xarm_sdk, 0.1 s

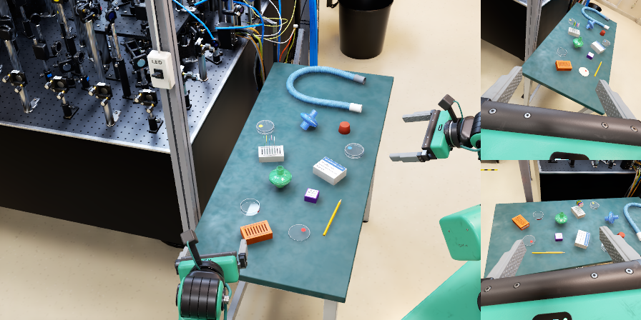R 514 -331 336, 85 29 -45, 43 -87 25, 110. L 558 211 317, 65 -62 -44, -64 -76 13, 110. Base. Camera -161 675 1332, 59 -45 -67, -64 -77 -5
right.set_servo_cartesian([514.1, -330.7, 335.6, 150.4, -59.0, 52.4])
right.set_gripper_position(850)
left.set_servo_cartesian([557.8, 211.5, 316.6, 163.7, -62.6, -25.4])
left.set_gripper_position(850)
base.move(0.0, 0.0, 0.0)

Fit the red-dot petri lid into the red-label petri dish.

right.set_servo_cartesian([513.5, -329.7, 336.1, 150.1, -59.0, 52.6])
left.set_servo_cartesian([557.3, 212.4, 316.7, 163.6, -62.6, -25.3])
base.move(-7.7, -21.3, 1.4)
